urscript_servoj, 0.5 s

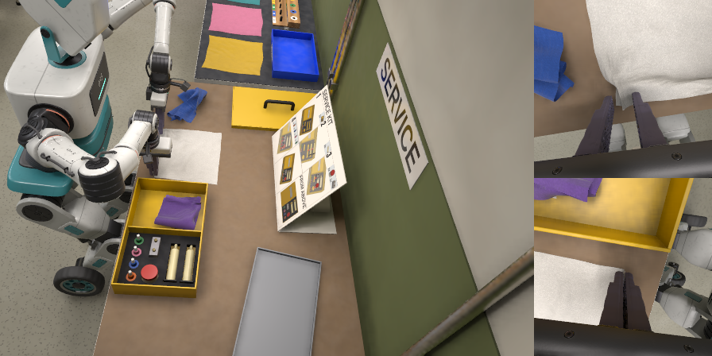R joints 119 45 -117 136 -79 64 -4, 303 -129 21, 0 13 -99, -100 2 0, 2. L joints 124 27 -119 128 -67 58 87, 299 68 30, -6 -10 -99, 1 -99 10, 29. Torso joints 239. Base. Camera 505 -1041 1131, 12 63 -77, 99 -3 13
servoj([2.0729, 0.7792, -2.0396, 2.3772, -1.3834, 1.1196, -0.0707]) # right
rq_move(251) # right
servoj([2.1674, 0.4686, -2.0735, 2.2366, -1.1752, 1.0052, 1.5262]) # left
rq_move(198) # left
set_torso([0.239])
set_base([0.000, 0.000, 0.0000])

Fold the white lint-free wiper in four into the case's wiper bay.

rq_move(255) # right
servoj([2.2049, 0.4999, -1.9821, 2.2539, -1.1435, 1.1057, 1.2956]) # left
rq_move(192) # left
set_base([0.000, 0.000, 0.0003])
